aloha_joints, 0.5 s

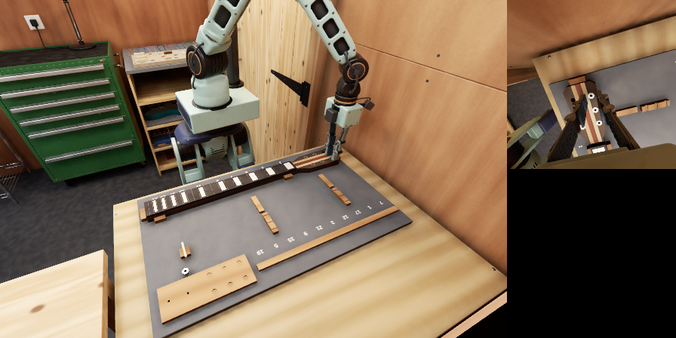R joints -18 35 27 110 -24 40 -27, 387 294 62, 1 0 -100, 100 -6 1, 22. Torso joints 397. Base. Camera 879 -261 561, -69 35 -64, 46 89 -1
[-0.313, 0.611, 0.471, 1.924, -0.423, 0.701, -0.476, 0.16, 0.397, 0.000, 0.000, 0.000]

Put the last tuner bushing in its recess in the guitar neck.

[-0.143, 0.501, 0.443, 2.008, -0.330, 0.699, -0.490, 0.16, 0.397, 0.000, 0.000, 0.000]
